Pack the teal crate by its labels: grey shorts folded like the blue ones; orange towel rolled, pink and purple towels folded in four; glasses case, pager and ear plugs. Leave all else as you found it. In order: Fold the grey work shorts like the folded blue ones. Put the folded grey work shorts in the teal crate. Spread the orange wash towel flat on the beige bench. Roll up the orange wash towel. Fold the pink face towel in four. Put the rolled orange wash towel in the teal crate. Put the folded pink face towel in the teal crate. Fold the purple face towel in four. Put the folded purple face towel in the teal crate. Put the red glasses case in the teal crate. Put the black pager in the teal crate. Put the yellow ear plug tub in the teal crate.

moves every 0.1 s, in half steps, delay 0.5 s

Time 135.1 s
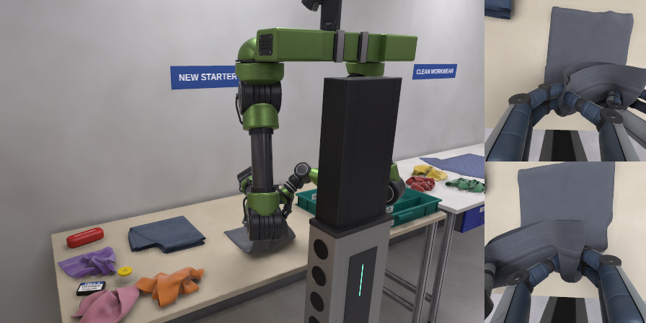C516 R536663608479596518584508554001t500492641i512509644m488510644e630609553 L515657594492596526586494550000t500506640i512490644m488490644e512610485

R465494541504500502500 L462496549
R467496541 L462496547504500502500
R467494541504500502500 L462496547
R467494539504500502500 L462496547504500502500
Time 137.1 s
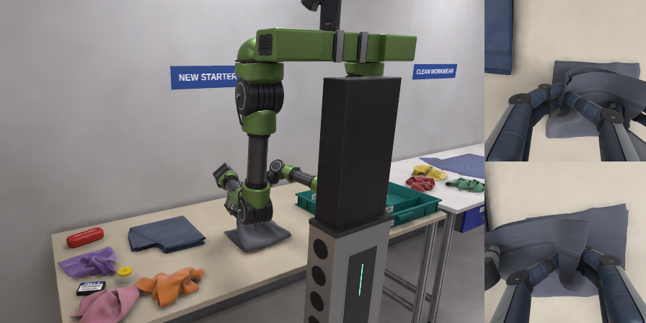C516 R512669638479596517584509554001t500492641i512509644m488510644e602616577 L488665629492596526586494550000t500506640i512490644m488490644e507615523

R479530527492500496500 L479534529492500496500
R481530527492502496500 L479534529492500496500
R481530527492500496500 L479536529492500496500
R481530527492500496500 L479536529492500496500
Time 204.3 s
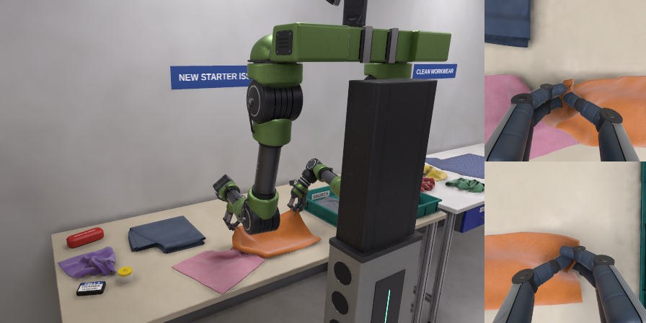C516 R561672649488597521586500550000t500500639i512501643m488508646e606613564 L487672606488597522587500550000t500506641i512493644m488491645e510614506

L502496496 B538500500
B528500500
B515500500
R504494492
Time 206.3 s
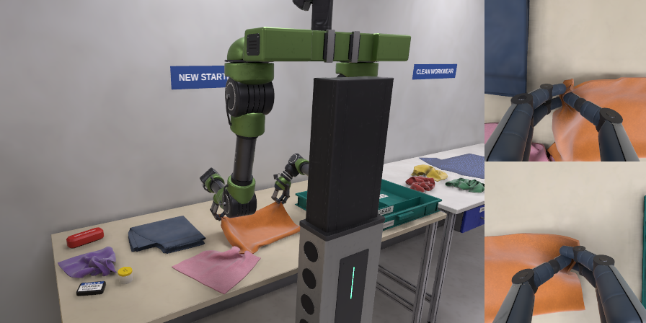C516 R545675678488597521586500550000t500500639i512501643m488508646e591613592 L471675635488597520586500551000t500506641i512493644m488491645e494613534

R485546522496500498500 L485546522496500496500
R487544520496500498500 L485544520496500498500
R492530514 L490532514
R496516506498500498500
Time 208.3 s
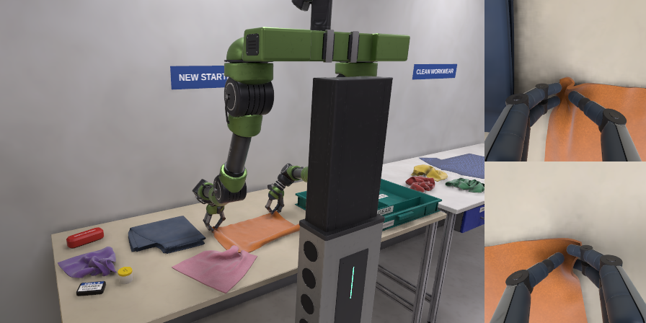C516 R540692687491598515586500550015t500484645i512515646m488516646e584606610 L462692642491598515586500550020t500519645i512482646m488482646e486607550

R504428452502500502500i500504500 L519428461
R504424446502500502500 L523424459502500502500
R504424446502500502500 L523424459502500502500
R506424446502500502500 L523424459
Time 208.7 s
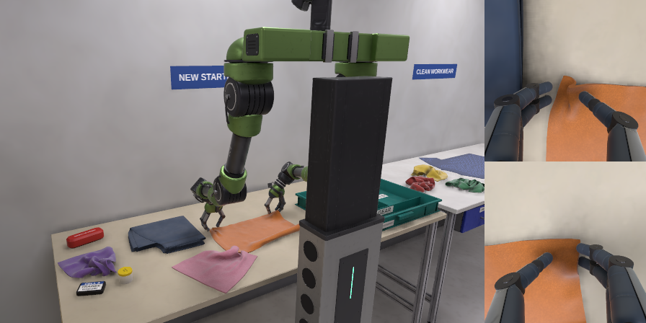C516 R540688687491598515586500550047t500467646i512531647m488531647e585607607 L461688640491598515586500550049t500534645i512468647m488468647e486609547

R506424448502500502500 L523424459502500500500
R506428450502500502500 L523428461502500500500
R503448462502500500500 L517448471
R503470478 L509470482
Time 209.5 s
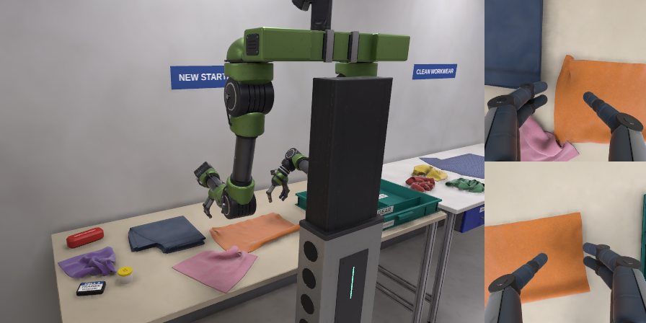C516 R541665672489598518586500550053t500464646i512534647m488535647e590613590 L467665629490598518586500551054t500536645i512465646m488465647e494614532

R477506465498500500500t500501500i500499500m500499500 L499506462498502500500
R454514434496500498500 L498514428496506500500t500499500i500501500m500501500
R435522410494500498500t500505499i500496500m500496500 L495522400494508498500m500501500
R429522400494500496500t500503500i500497500m500497500 L494524390494510498500m500500501
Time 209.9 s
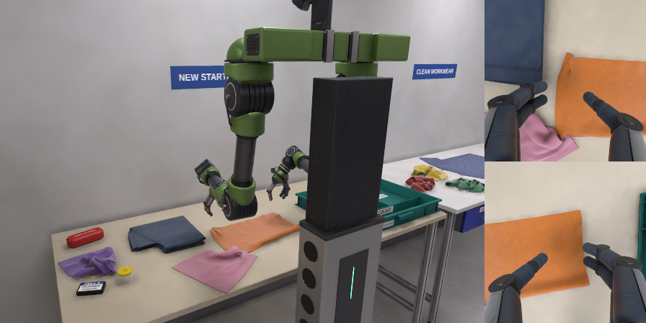C516 R541663670490598518586500550053t500464646i512534647m488535647e591614587 L468663627490598518586500550054t500536645i512465646m488465647e494614530

R427524398494500496500t500507498i500495499m500495499 L494526388492508496500m500499500
R427526400494500496500t500502500i500498500m500498500 L494526390492508496500t500499500m500501500
R425526402492500498500t500504499i500496499m500496499 L496526390492508498500m500501500
R427526400492500498500t500499500i500500501m500501500 L496526390492510498500m500501500
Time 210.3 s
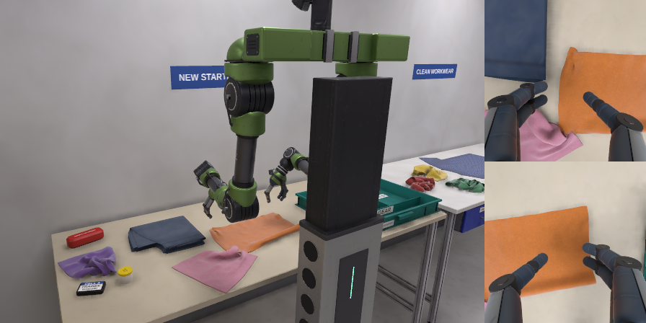C516 R537665665490598517586500550052t500465646i512534647m488534647e591614585 L468665621490598517587500549053t500536645i512465646m488466647e495615527

R427526400492500498500t500503500i500497500m500498500 L496526388492510498500
R427524398494500498500t500500501i500499501 L496526388492508498500
R427524398494500498500t500505500i500496499m500496500 L496526388490508498500
R427526398492500498500t500501501i500498500m500498501 L496526388490508498500t500499500m500501500
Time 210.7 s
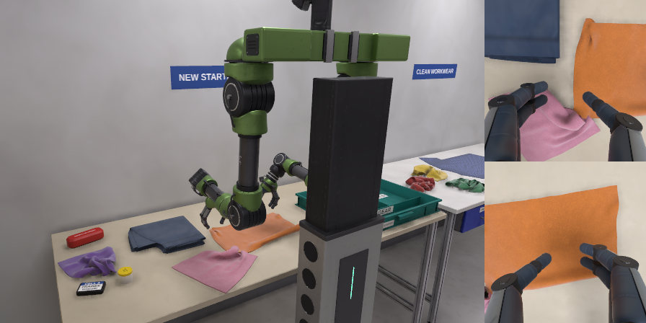C516 R525669649493599514586499550042t500470645i512530646m488530646e592615578 L466669603493599514589500545052t500535646i512466646m488466647e500616516

R427526400492500498500t500503499i500496499m500498500 L496526390490510498500i500501500
R431526404492500498500t500499500i500500501 L495526394492508498500
R445532418494500498500i500501500 L497534416492506498500
R462540437494500498500i500501500 L498540442492504496500
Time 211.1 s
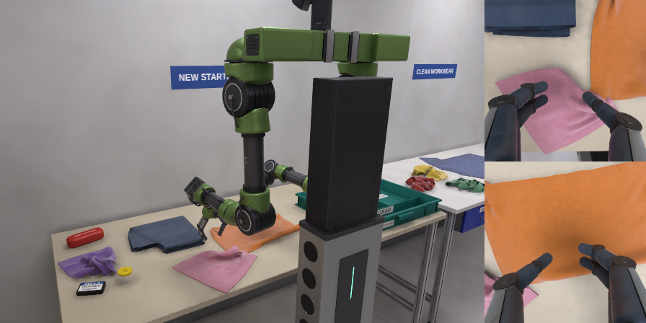C516 R513673633495599510587499550039t500472645i512528647m488528646e592615575 L465673585495599510592500540052t500535646i512466646m488466647e507615508

R476546449494500498500 L497546462
R481550457494500498500 L499548470494500498500
R483550457494500498500 L499550472494500498500
R485548461494500498500 L499550474494500498500
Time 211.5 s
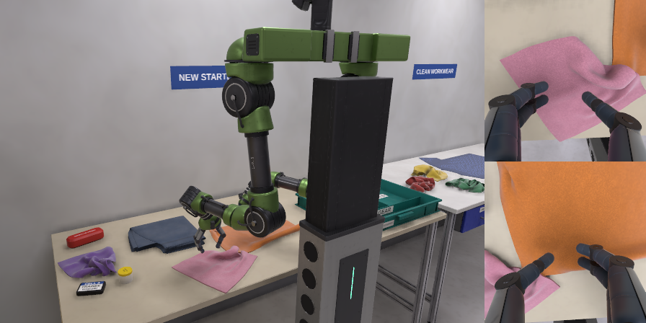C516 R501678617498600506587499550035t500474645i512525647m488526646e590615575 L464678568497600506593501536050t500534646i512466646m488467647e515614503

R489542472 L499542482
R495536484 L500534490
R500532492 L502528496
R502528496 L500524498
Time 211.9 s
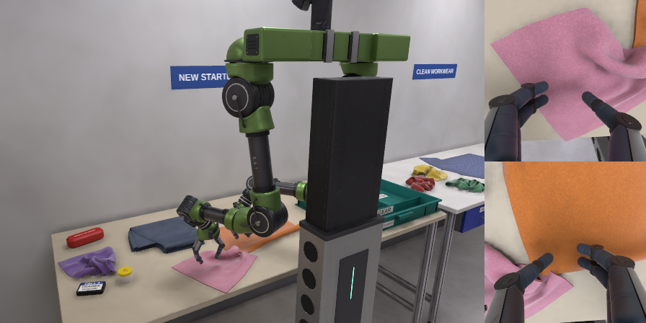C516 R496686608500600502587499550036t500473645i512526646m488526646e587615576 L464686560499600502594500534050t500534646i512467646m488467647e517614504

R502520498 L492516494
L482510487
L475506483m500499500
Rt500499501m500500501 L471504481
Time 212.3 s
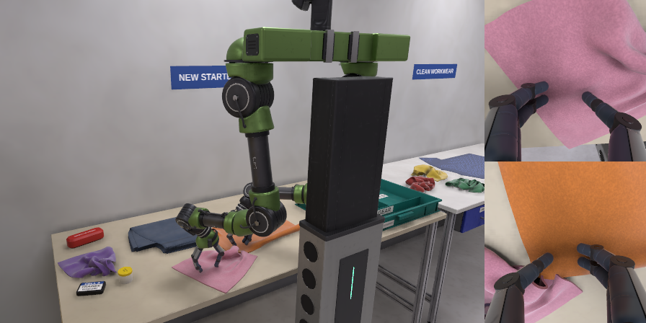C516 R495693604501600501587499550036t500473645i512526646m488526646e585615576 L463693558500600501594500534050t500534646i512467646m488467647e516614505

L469504481
L467504481m500497501
Ri500500501 L469504479i500498501m500496501
Rm500500501 L469504479
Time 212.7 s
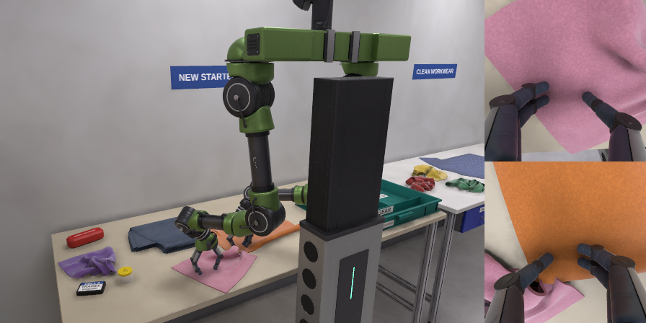C516 R495694604500600501587500550035t500473645i512526646m488526646e584614577 L462694557500600501594500534049t500535646i512468646m488469646e515614506

L467504481m500496501
Rt500498501 L467504481m500496501
L467506481i500497501m500496501
L469506481t500498500m500495501
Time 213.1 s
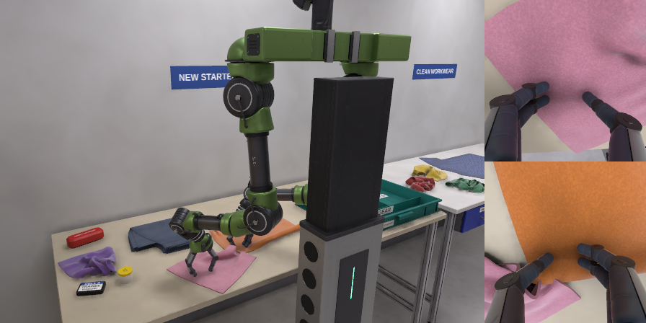C516 R494694604500600501587500550035t500474645i512526646m488526646e584615577 L457694555500600501594500534049t500535646i512468646m488469646e513615508

Rm500501500 L476504485
hold
Rm500503500
Rm500503501 Lt500497500
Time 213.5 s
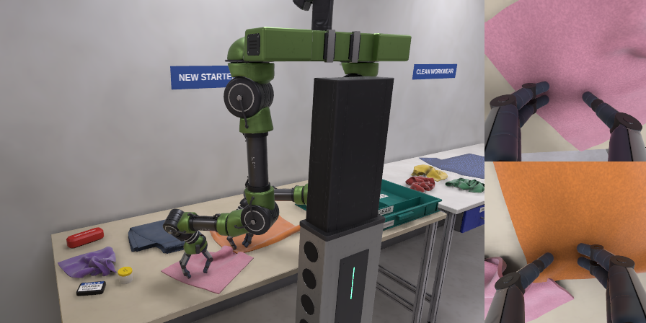C516 R495694604500600501587500550035t500473646i512526647m488525647e584615577 L452694552500600501594500534050t500535646i512468646m488468647e511615510

Ri500501500m500504501
hold
Rt500497500m500504501 Lm500496500
L496506496498498500500i500497500
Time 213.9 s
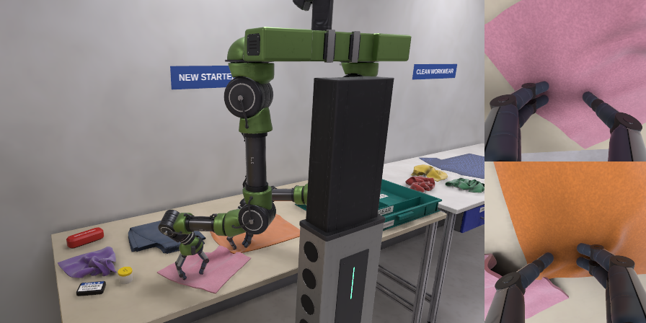C516 R494694604500600501587500550035t500473646i512526647m488524646e584615577 L448694550500600501594500534051t500535646i512467647m488467647e509615512

Rm500505501 L490506490m500496500
Ri500500501 L482506485498496502500
Rt500498501 L479506483498494502500t500497499
Rm500506502 L479506481
L477506481498494504500
L477506481i500501500m500501500
Rm500506502 L477504481498494504500t500494499i500504500m500504500
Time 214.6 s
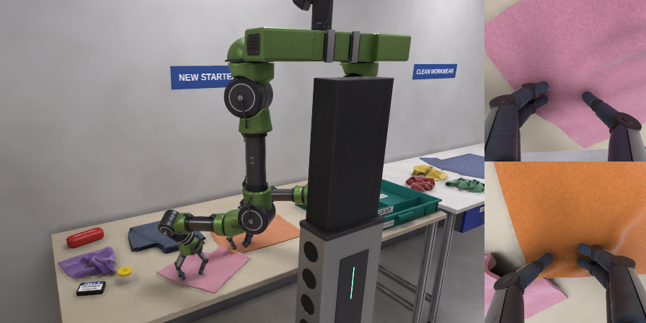C516 R494694604500600501587500550036t500473645i512526646m488525646e584615577 L448694550500600500594500535051t500534646i512467647m488466646e508615512

Rm500507502 L475504479t500492499i500506500m500505500
Rt500499501 L475506479496494504500t500492499i500503500m500502500
Rm500508501 L475506479496494504500t500493499
Rt500501500m500509501 L475506479t500494500m500498501
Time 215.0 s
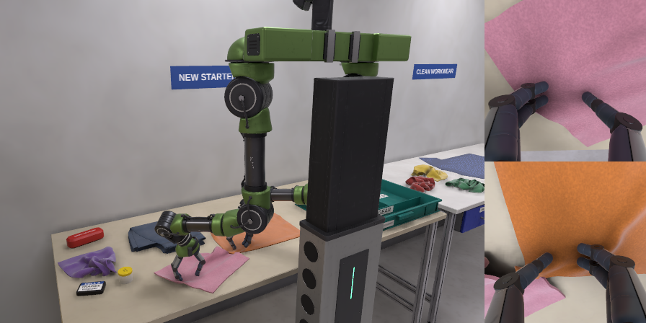C516 R494694604500600501587500550036t500472645i512526647m488525646e584615576 L444694547498600500593502538050t500534645i512467646m488467646e507615513

L479506481498496504500t500494500i500498501m500497501
Li500497501
Rt500503499i500502500 Lt500492500m500497501
Rt500504499 L492506492t500488499i500499500m500498500
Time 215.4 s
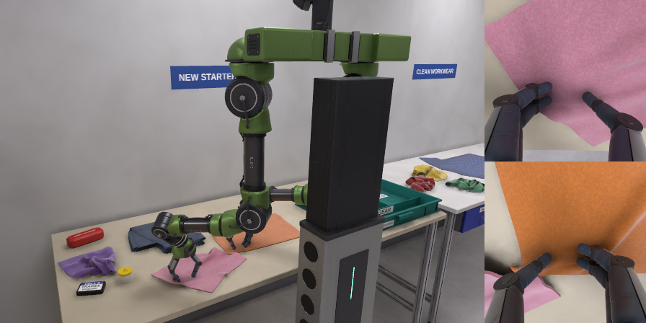C516 R494694604500600500587500550037t500471646i512526647m488524647e584615577 L442694545498600499592502540044t500535645i512473646m488474645e506615513

Lt500484499i500502500m500501500
Rt500503500i500501500m500504501 Lt500480497i500505499m500504499
Rt500506499i500497500m500498500 L494508494t500478496i500506499m500506499
R506512502t500510498i500493499m500494499 L494510494t500481497i500503499m500503499
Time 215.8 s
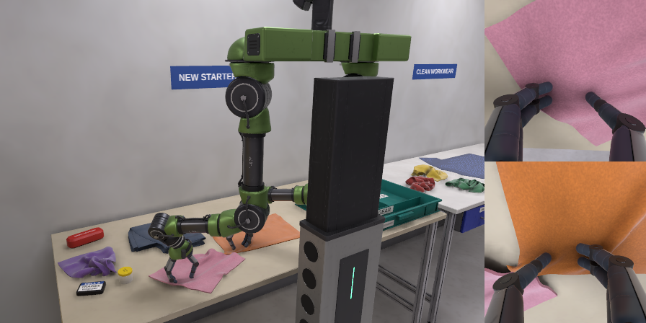C516 R494694604499600500587501550038t500470646i512525647m488526646e584615577 L439694543497600499590503543051t500541646i512472646m488473646e504615514

R506516502t500513497i500493499m500494499 L494512494t500486498i500499500m500499500
Rt500511498 L490512488496498506500t500489499i500497501m500497501
R510514504t500508499i500500501m500501501 L487512482t500491500i500496501m500496501
Rt500506499i500502501m500503501 L483512475496496506500t500492500i500496501m500496501
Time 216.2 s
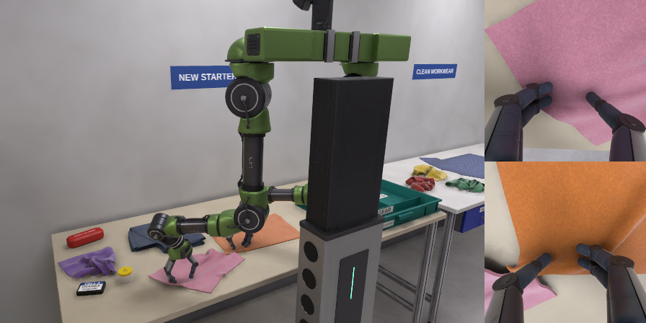C516 R494694604499600500587500550037t500470646i512524646m488525646e584615577 L439694542498600499590503543047t500539646i512475646m488475645e504616514

R512514506t500505499i500503501 L483514473496496506500t500491500i500496501m500496501
R512514506t500505500m500505502 L483514471m500496501
R512514506t500505500i500504502 L483514469494496506500t500485499i500498500m500498500
R512514506502500496500i500505502m500506502 L483514469t500478498i500502500m500502500
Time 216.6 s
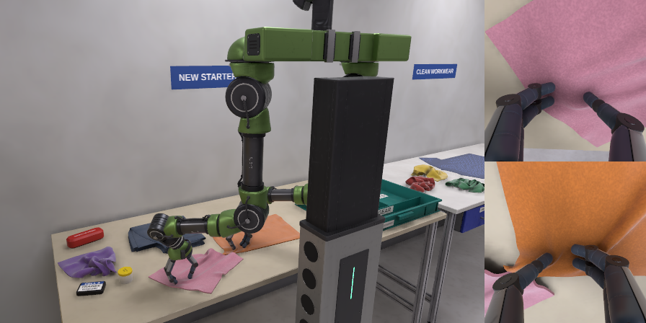C516 R494695604499600500587501550028t500472645i512517645m488517644e584614577 L438695542497600499590503543044t500537645i512476645m488476645e504615514

R512514508t500506500 L483514469494498508500t500469495i500508498m500508498
L485514473t500458490i500516496m500516496
Ri500505501 L487514480494500508500t500454487i500516494m500516495
Rt500513498i500503501m500503501 Lt500462490i500508497m500508497
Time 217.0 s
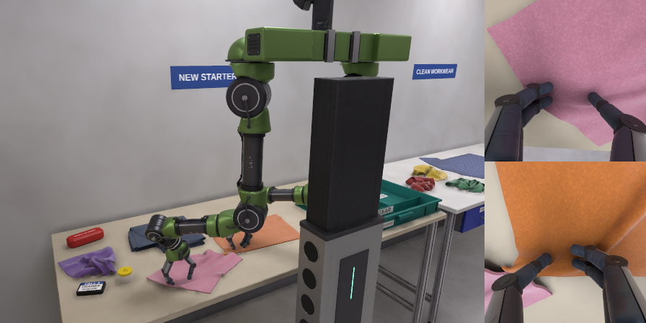C516 R494695604498600499586502550030t500469645i512516645m488517645e584615577 L436694540497600500589503546054t500545646i512474646m488474646e503616514

Rt500520496i500501500m500501500 Lt500472494i500499501m500499501
Rt500528493i500494498m500495498 Lt500484498i500494503m500494503
Rt500535489i500488496m500489496 Lt500488499i500493503m500493503
Rt500526492i500492498m500493498 Lt500492500i500494502m500494502
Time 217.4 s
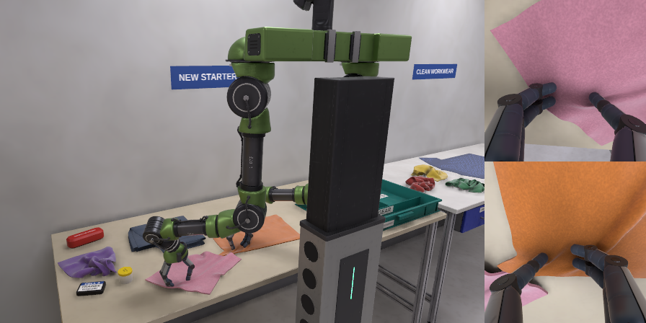C516 R495694604498600499586502551036t500464647i512516645m488518645e584615577 L435694537497600500588503548044t500542645i512481644m488481644e503616515

Rt500518496i500500501m500500501 Lt500493500i500494502m500494502
Rt500513498i500505503m500504503 Lt500494500i500495502m500495502
Rt500510499i500507503m500506503 Lt500494500i500496501
Rt500508499i500507502m500506502 Lt500494500i500497501m500497501
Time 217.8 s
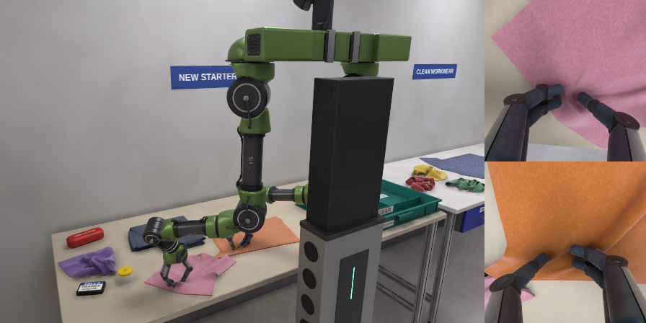C516 R495695604498600499586502551027t500470645i512513643m488514643e584615577 L435695536496600499588504548023t500526643i512486643m488486643e503616515

Rt500508499m500506502 Lt500494500i500497501m500497501
Rt500507499i500506502m500506502 Lt500495500m500497501
Rt500507499m500506502
Rt500507499i500505502m500506502 Li500498500
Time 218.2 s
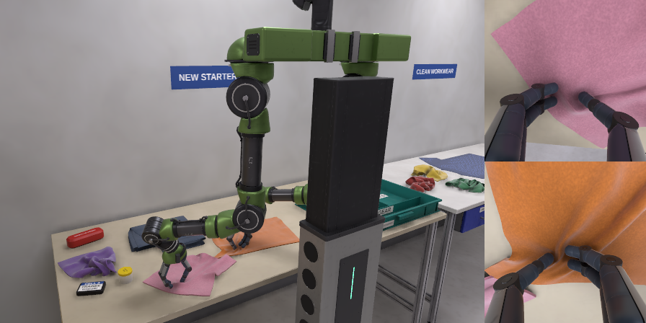C516 R494695604498600499586502551020t500473645i512509643m488511643e584615577 L434694536496600499588504548032t500529645i512480645m488480645e503616515

Rt500507499i500505502 Lm500498500
Rt500507499m500506502 Lt500495500
Ri500505502
Rt500507500
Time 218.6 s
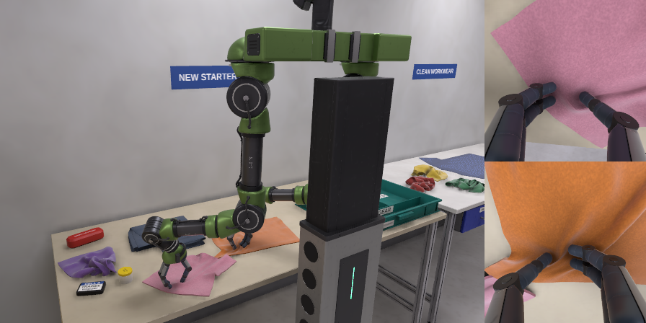C516 R495695604498600499586502551027t500470646i512514645m488515644e584615577 L434694536496600498588504547036t500530645i512477646m488478646e503616515

hold
R508512504t500507499i500505502 L504514500
R508512502 L514512508
R506510502 L521512517498500502500
R506508500 L527510521
R504508500 L529508523498500500500
R504506498 L531506525500500500500
R504504498i500504501 L533506525
R504504498t500504500 L533504525502500498500
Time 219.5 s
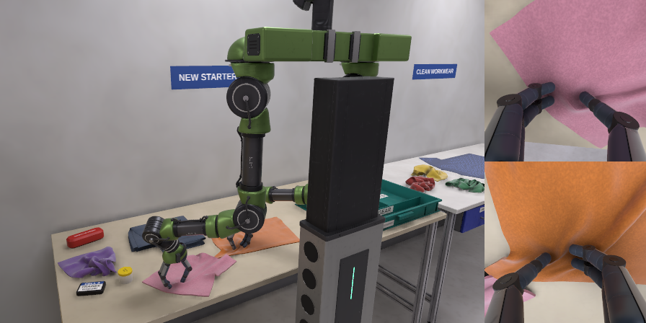C516 R495694604498600499586502550028t500470646i512514645m488516645e585615577 L435694536496600498588505547036t500530645i512477646m488476646e503616515

R504500498 L531498525
R504494498 L527490523502502496500
R504488498 L523482521502500496500
R502484498 L521476519504500494500
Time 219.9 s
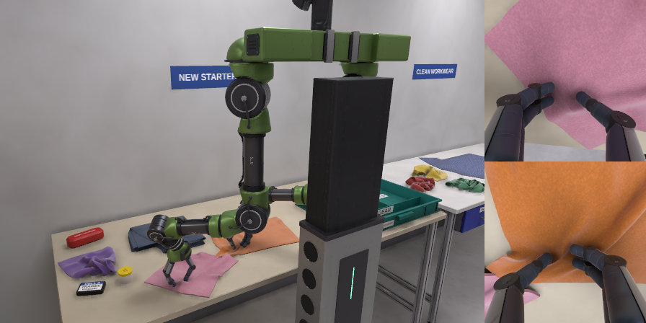C516 R494694604499600500586501550027t500472646i512515645m488517645e584615577 L438695540496600498588504548031t500524644i512476646m488476646e506615514

R502480496500498500500i500502501m500502501 L525474525502498496500t500502501i500499501m500499501
R502476492500496500500i500502500 L535474537502494498500
R502474488500494500500t500493500i500510500m500509500 L544472549502492498500t500509500i500491500m500491500
R502474486500492500500t500494500i500508500m500507500 L550472556502490500500t500507500i500494500m500494500
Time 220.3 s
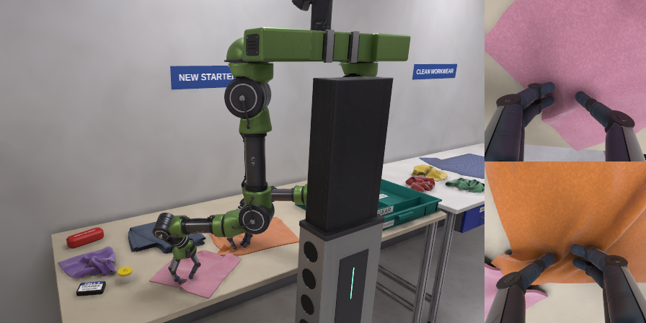C516 R494694604500600500586500550025t500476645i512517646m488519646e585615576 L443694544497600499588503547031t500524645i512476646m488476646e509615513

R500472486500492500500t500493500i500509500m500508500 L552472558502490500500t500507500i500493500m500493500
R501474484500492500500 L550472560502490500500t500502500i500498500m500498500
R500472486500492500500t500493500i500508500m500508500 L552472560500490498500t500505500i500494500m500494500
R503474484500492500500t500493500i500508500m500508500 L552472560500488498500
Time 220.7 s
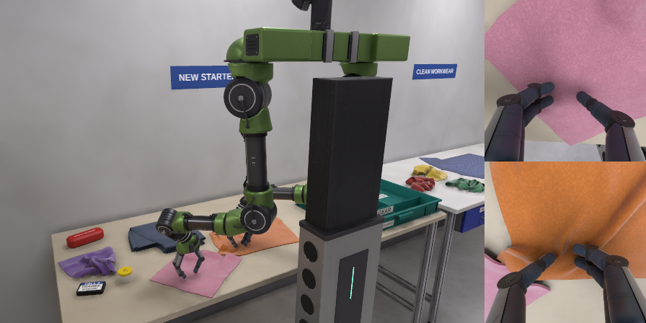C516 R495691603500600500586500551028t500476646i512520646m488521647e586615576 L448690549500600500587501549035t500527646i512475647m488475647e512615511

R500478488 L542478547
R502486492 L527486529502494500500
hold
hold
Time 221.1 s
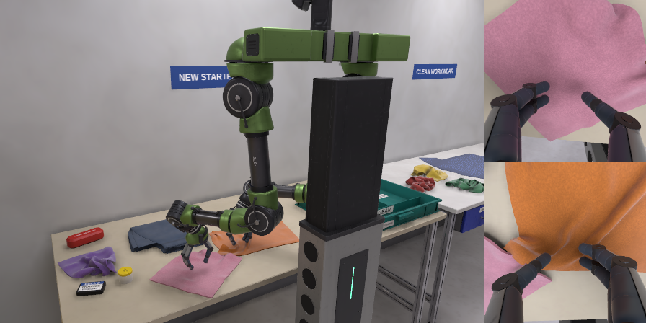C516 R494687601500600500584500555043t500469646i512529646m488529647e586615575 L455686557499600500585501553049t500534646i512468647m488468647e515614508

hold
hold
hold
hold
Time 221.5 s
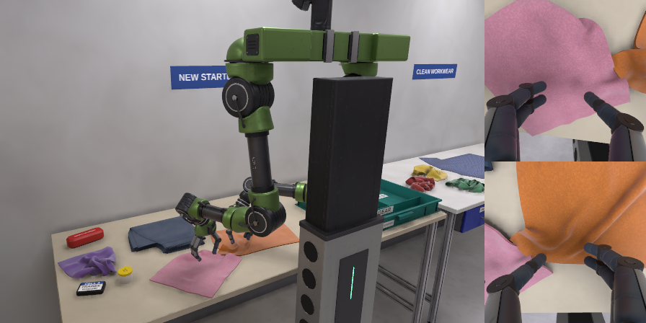C516 R494683599500600500582500557057t500462646i512536646m488536647e587615575 L461682565500600499582500557057t500538646i512464647m488464647e515614504

L502500500
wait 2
R502502500500498500500 L502502500500498500500
R494510504500486500500 L506510504500488500500
R484518507500474500500t500501500i500499500m500499500 L508522508500474500500
R476524511500464500500 L510530510500466500500
R472528513500460500500 L510534512500460500500t500499500i500501500m500501500
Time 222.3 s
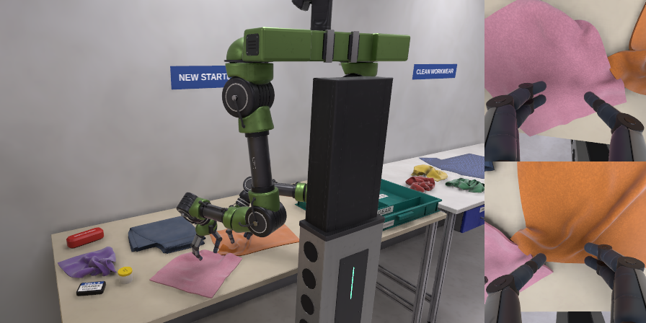C516 R494683599500600500582500557058t500462646i512537646m488537647e587615575 L462682566500600500582500558057t500538646i512463647m488463647e515614504

R472528513500460502500 L512534512502460500500
R474530511500462502500 L512536512502460500500
R482534507500472500500 L510540508502472502500
R490538504t500503500i500497500m500497500 L506540504500484502500t500497500i500503500m500503500
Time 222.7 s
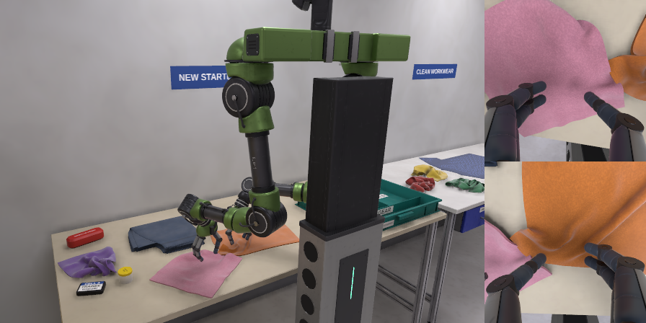C516 R492686601500600500575500566057t500463646i512536646m488536647e583614577 L463685567500600500575500566057t500538646i512463647m488463647e516614503

R496530500t500507499i500495499m500495499 L504530502t500494499i500505499m500505499
R498516496t500517496i500487498m500486498 L504516504t500497500i500503500m500503500
R498506492t500529490i500477494m500477494 L506506504t500493499i500505500m500505500
R498502492t500532487i500473493m500473492 L508504506t500481495i500515497m500515497
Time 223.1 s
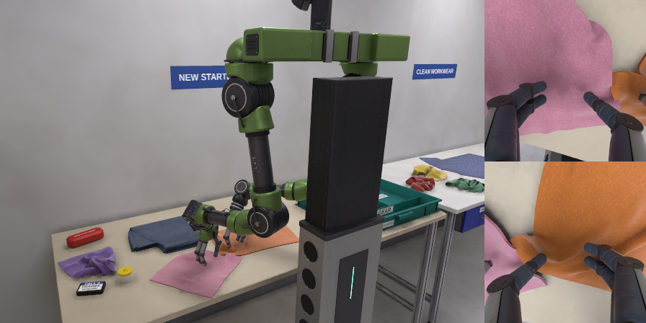C516 R488691603500600500559500581056t500463646i512536646m488536647e574612581 L464691570500600500559500580056t500537646i512464647m488464647e517613501

R496502492t500522491i500479494m500479494 L508504506t500469488i500525493m500525493
R494500492t500509498i500489498m500489498 L508502506t500468486i500527492m500527492
R494498492t500502501i500497500m500496500 L506500506t500480491i500519494m500520494
R496498492t500493505i500505503m500503502 L508498506t500494500i500510499m500510499
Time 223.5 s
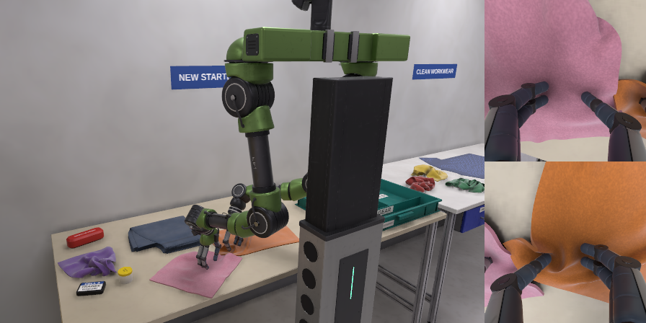C516 R487694602500600500557499582036t500474643i512528645m488527646e571611582 L464694570500600500557500582049t500533645i512467646m488467646e517613502

R498498492t500486507i500510504m500508503 L508498506t500499503i500505501m500505501
R498500492t500489506i500507504m500506503 L508498506t500502504i500502501m500501501
R496500492t500497502i500501501m500501501 L508500506t500503504i500501501m500501501
R496502492t500507498i500494499m500495499 L508500506i500501501m500500501
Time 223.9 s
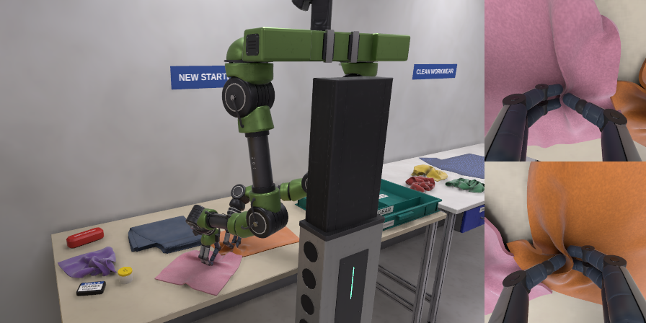C516 R486695601500600500557499582003t500492638i512511642m488512643e571611582 L465695571500600500557500582000t500504636i512489641m488489641e516613501

R498502492t500518492i500485495m500486495 L506500506t500503502i500500501
R498502492t500526486i500478491m500478491 L506500506t500500501i500502500m500501500
R498500492t500524486i500479490m500479490 L506500506t500494498i500506498m500506498
R496498492i500482492m500480492 L508500506t500492497i500507498m500507498
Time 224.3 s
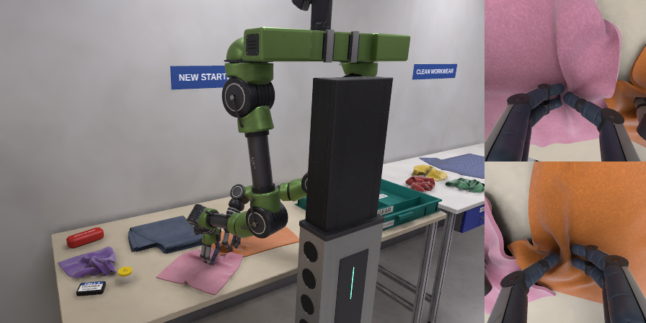C516 R485694600500600501557500582019t500482644i512518646m488518646e571611582 L466695572500600500557500582000t500506640i512490644m488490644e516613501

Rt500521488m500481492 Lt500494498
Lt500496499i500505499m500504499
Rt500520489i500484493m500482492 Lt500497499i500503499m500503499
R502500498t500522488i500483492m500481491 Lt500495498i500505498m500505499
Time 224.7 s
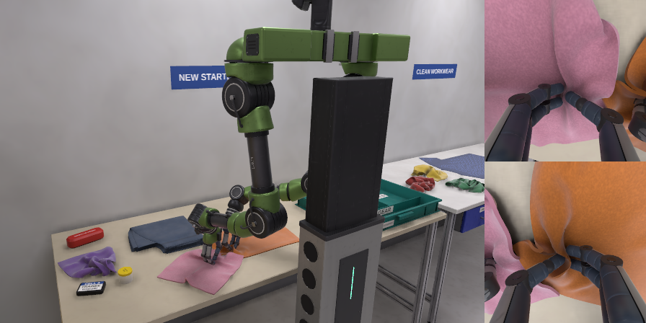C516 R485695599500600500557499582002t500491641i512509643m488511643e570611582 L467695574500600500557500582001t500508642i512490645m488490644e515613501

Rt500523487i500482492m500480491 Lt500486492i500513494m500513495
R502500498t500523486i500482491 Lt500476485i500521489m500521490
Rt500524486i500481491 Lt500475484i500521489m500521489
Rm500479490
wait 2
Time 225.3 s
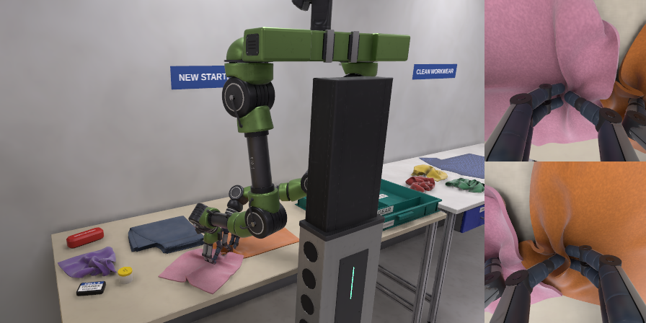C516 R484695598500600500557499582001t500491641i512509644m488510644e570611582 L467695574500600500557500582000t500506642i512492644m488493644e515613501

R502492498 L502494498
R502486498 L500486498
R502480498 L500482498
R502480500 L498478496
R502484502 L496484492
R504490504 L492488486
R506494506 L491494484
R506494506 L491496482
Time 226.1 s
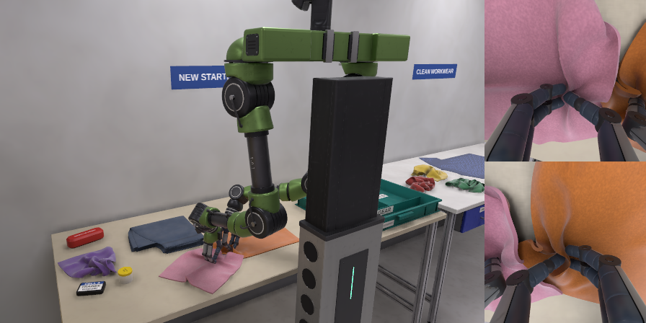C516 R484693598500600500557499582001t500491642i512509644m488510644e570611581 L467693574500600500557500582000t500506642i512493644m488493644e515613500

R506496506 L489496482
R506496504 L491496482
R506498502 L492498486
hold
